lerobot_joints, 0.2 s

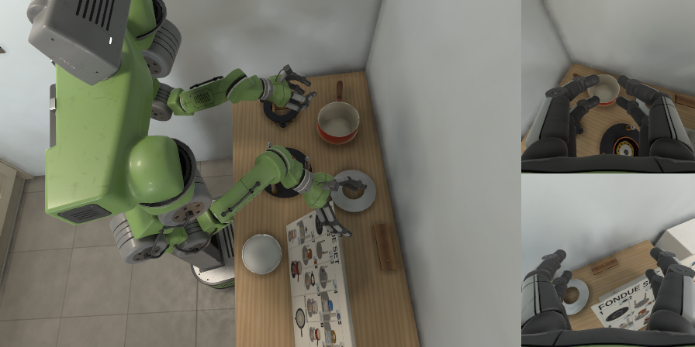R joints -15 -54 66 109 110 98 -78, 456 -262 1119, 66 -48 -57, -59 -81 0, 121, tips 18 -68 147, 18 69 146, -18 68 147, -18 -68 147. L joints -26 -57 63 116 129 87 -87, 456 133 1118, 81 7 -58, 9 -100 1, 26, tips 18 21 147, 18 -21 147, -18 -21 146, -18 21 146. Torso joints 806. Base. Camera 258 -498 2040, -1 40 -91, 96 -24 -11
{"right_j1.pos": -14.8, "right_j2.pos": -53.5, "right_j3.pos": 66.1, "right_j4.pos": 108.7, "right_j5.pos": 110.3, "right_j6.pos": 98.0, "right_j7.pos": -77.7, "right_grip.pos": 96, "right_thumb_x.pos": 18.3, "right_thumb_y.pos": -68.4, "right_thumb_z.pos": 146.5, "right_index_x.pos": 18.4, "right_index_y.pos": 68.7, "right_index_z.pos": 146.3, "right_middle_x.pos": -18.4, "right_middle_y.pos": 68.3, "right_middle_z.pos": 146.5, "right_ring_x.pos": -18.4, "right_ring_y.pos": -67.9, "right_ring_z.pos": 146.8, "left_j1.pos": -26.0, "left_j2.pos": -57.1, "left_j3.pos": 62.8, "left_j4.pos": 115.6, "left_j5.pos": 128.6, "left_j6.pos": 86.7, "left_j7.pos": -87.3, "left_grip.pos": 20, "left_thumb_x.pos": 18.4, "left_thumb_y.pos": 20.8, "left_thumb_z.pos": 146.7, "left_index_x.pos": 18.4, "left_index_y.pos": -20.8, "left_index_z.pos": 146.9, "left_middle_x.pos": -18.4, "left_middle_y.pos": -20.7, "left_middle_z.pos": 146.5, "left_ring_x.pos": -18.4, "left_ring_y.pos": 20.8, "left_ring_z.pos": 146.3, "t1.pos": 806.3, "forward.pos": 0.0, "left.pos": 0.0, "turn_left.pos": 0.0}

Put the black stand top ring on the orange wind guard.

{"right_j1.pos": -14.7, "right_j2.pos": -53.5, "right_j3.pos": 66.1, "right_j4.pos": 108.7, "right_j5.pos": 110.5, "right_j6.pos": 97.9, "right_j7.pos": -77.8, "right_grip.pos": 96, "right_thumb_x.pos": 18.3, "right_thumb_y.pos": -67.8, "right_thumb_z.pos": 146.5, "right_index_x.pos": 18.4, "right_index_y.pos": 68.0, "right_index_z.pos": 146.2, "right_middle_x.pos": -18.4, "right_middle_y.pos": 67.8, "right_middle_z.pos": 147.1, "right_ring_x.pos": -18.4, "right_ring_y.pos": -67.8, "right_ring_z.pos": 146.9, "left_j1.pos": -24.5, "left_j2.pos": -52.9, "left_j3.pos": 65.9, "left_j4.pos": 108.4, "left_j5.pos": 125.3, "left_j6.pos": 92.8, "left_j7.pos": -87.7, "left_grip.pos": 36, "left_thumb_x.pos": 18.4, "left_thumb_y.pos": 32.8, "left_thumb_z.pos": 146.7, "left_index_x.pos": 18.4, "left_index_y.pos": -32.8, "left_index_z.pos": 146.9, "left_middle_x.pos": -18.4, "left_middle_y.pos": -32.7, "left_middle_z.pos": 146.5, "left_ring_x.pos": -18.4, "left_ring_y.pos": 32.8, "left_ring_z.pos": 146.3, "t1.pos": 806.3, "forward.pos": 0.1, "left.pos": 0.2, "turn_left.pos": 0.0}
